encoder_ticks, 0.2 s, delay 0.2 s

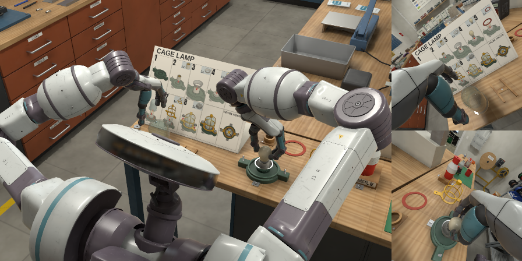R joints 153 18 -114 98 -76 108 -18, 707 -54 96, 1 2 -100, -3 -100 -2, 35, tips 22 30 153, 34 85 154, 8 85 154. L joints 110 73 -53 121 71 -84 44, 677 358 145, 1 0 -100, -100 1 -1, 103, tips 21 4 154, 34 -119 155, 9 -119 154. Torso joints 299. Base. Camera -391 -361 1021, 71 36 -60, 45 -89 -1
3793,2258,748,3162,1185,3274,1841,35,22,30,153,34,85,154,8,85,154,3301,2884,1440,3429,2859,1091,2543,103,21,4,154,34,-119,155,9,-119,154,299,0,0,2048

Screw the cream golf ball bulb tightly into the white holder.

3766,2230,709,2987,1486,3299,2281,20,23,46,149,33,78,152,9,77,152,3301,2884,1441,3429,2860,1091,2543,103,21,4,154,34,-119,155,9,-119,154,299,0,0,2048
